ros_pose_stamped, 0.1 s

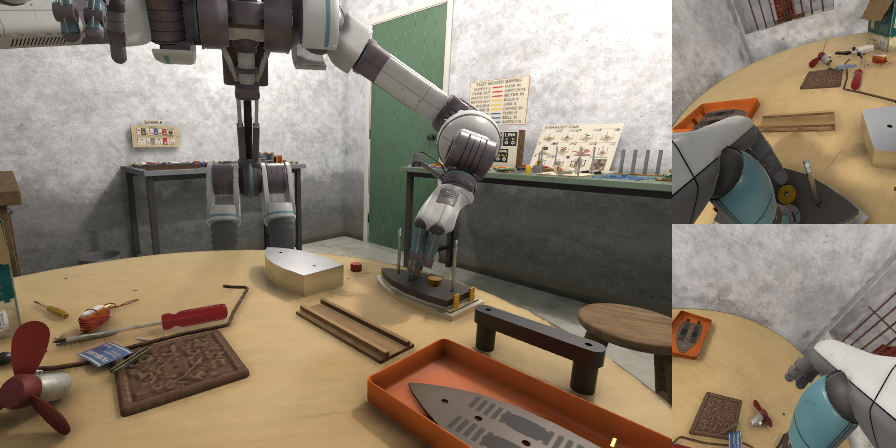R 613 -212 422, 0 0 -100, 100 0 0, 119, tips 21 -14 152, 30 130 154, 6 130 155. L 580 277 53, -16 -20 -97, -82 58 2, 16, tips 21 -32 153, 23 -84 155, 8 -54 91. Base. Camera 1236 -54 291, -95 25 -21, 25 97 0
right_pose: {position: {x: 0.6127, y: -0.2117, z: 0.4224}, orientation: {x: -0.707, y: -0.708, z: 0.001, w: 0.000}}
right_gripper: {position: 0.1190}
right_thumb: {thumb_x: 0.0213, thumb_y: -0.0136, thumb_z: 0.1519}
right_index: {index_x: 0.0300, index_y: 0.1296, index_z: 0.1536}
right_middle: {middle_x: 0.0057, middle_y: 0.1303, middle_z: 0.1545}
left_pose: {position: {x: 0.5805, y: 0.2772, z: 0.0533}, orientation: {x: 0.456, y: -0.880, z: 0.054, w: 0.120}}
left_gripper: {position: 0.0158}
left_thumb: {thumb_x: 0.0215, thumb_y: -0.0325, thumb_z: 0.1529}
left_index: {index_x: 0.0228, index_y: -0.0837, index_z: 0.1550}
left_middle: {middle_x: 0.0083, middle_y: -0.0537, middle_z: 0.0909}
base: {forward: 0.0000, left: 0.0000, turn_left: 0.000}

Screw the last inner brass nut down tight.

right_pose: {position: {x: 0.6124, y: -0.2118, z: 0.4223}, orientation: {x: -0.707, y: -0.708, z: 0.001, w: 0.000}}
right_index: {index_x: 0.0300, index_y: 0.1295, index_z: 0.1536}
right_middle: {middle_x: 0.0057, middle_y: 0.1302, middle_z: 0.1545}
left_pose: {position: {x: 0.5786, y: 0.2763, z: 0.0533}, orientation: {x: 0.574, y: -0.808, z: 0.073, w: 0.109}}
left_gripper: {position: 0.0118}
left_thumb: {thumb_x: 0.0215, thumb_y: -0.0365, thumb_z: 0.1539}
left_index: {index_x: 0.0238, index_y: -0.0787, index_z: 0.1550}
left_middle: {middle_x: 0.0081, middle_y: -0.0541, middle_z: 0.0926}
base: {forward: -0.0002, left: 0.0001, turn_left: 0.000}
